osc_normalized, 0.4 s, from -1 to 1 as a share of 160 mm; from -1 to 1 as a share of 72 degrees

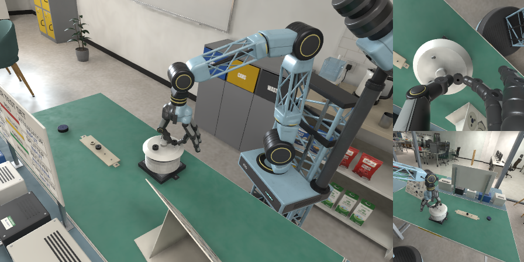R 563 -76 164, 0 -1 -100, -87 49 0, 19, tips 0 -23 175, 30 97 176, 0 19 178, -30 98 175. Base. Camera 904 725 826, -39 -72 -57, -91 40 12

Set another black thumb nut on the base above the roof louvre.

[0.002, 0.000, -0.047, 0.000, 0.000, 0.000, 0.95, 0.000, 0.000, 0.000, 0.000, 0.000, 0.000, 0.000, 0.000, 0.000, 0.000, 0.000, 0.000, 0.000, 0.000, 0.000]
